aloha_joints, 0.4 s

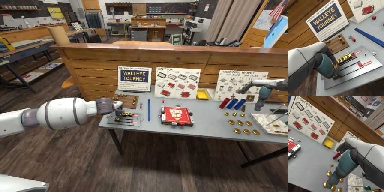R joints 25 73 -1 106 67 -72 17, 619 -560 292, 0 0 -100, 100 0 0, 119, tips 21 -14 152, 30 130 154, 6 130 155. L joints 65 65 -79 124 29 -67 76, 574 255 72, 0 -1 -100, -100 -8 0, 7, tips 22 -40 153, 23 -79 155, 9 -56 79. Torso joints 551. Base. Head 7 42. Camera 134 10 688, 74 9 -67, 12 -99 0
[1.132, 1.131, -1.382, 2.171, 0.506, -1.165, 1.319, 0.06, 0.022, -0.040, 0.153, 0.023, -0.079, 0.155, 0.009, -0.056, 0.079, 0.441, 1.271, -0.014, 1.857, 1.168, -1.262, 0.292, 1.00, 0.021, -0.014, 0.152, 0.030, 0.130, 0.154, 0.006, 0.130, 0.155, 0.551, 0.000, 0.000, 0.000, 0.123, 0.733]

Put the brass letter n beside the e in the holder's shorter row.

[1.091, 1.103, -1.387, 2.180, 0.446, -1.238, 1.413, 0.00, 0.022, -0.053, 0.150, 0.025, -0.065, 0.151, 0.009, -0.056, 0.079, 0.440, 1.272, -0.013, 1.857, 1.168, -1.262, 0.292, 1.00, 0.021, -0.014, 0.152, 0.030, 0.130, 0.154, 0.006, 0.130, 0.155, 0.551, 0.000, 0.000, 0.000, 0.122, 0.733]
